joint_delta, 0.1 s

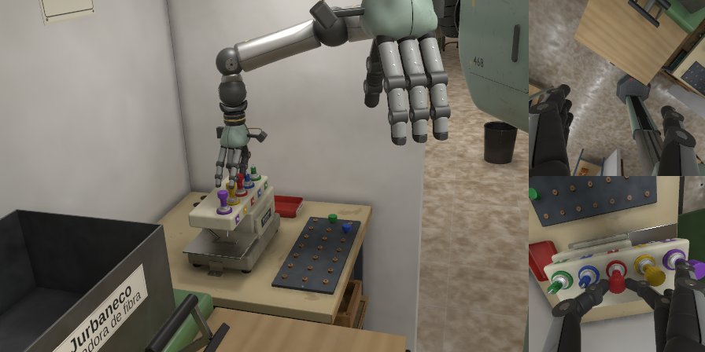R joints 77 57 -92 57 -75 2 35, 561 -536 238, 1 2 -100, 57 82 2, 19, tips 0 -19 144, 23 87 141, 0 18 146, -23 79 145. L joints -17 140 38 113 -78 47 -128, 442 301 624, 0 0 -100, 0 -100 0, 126, tips 0 76 145, 23 -74 147, 0 -74 147, -23 -74 147. Torso joints 924. Base. Camera 678 895 803, -12 -92 -37, -99 16 -7

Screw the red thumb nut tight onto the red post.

R470503556502487467762486t500515494i500500500m500477491r500500500 L500500500500500500500500 B500500500
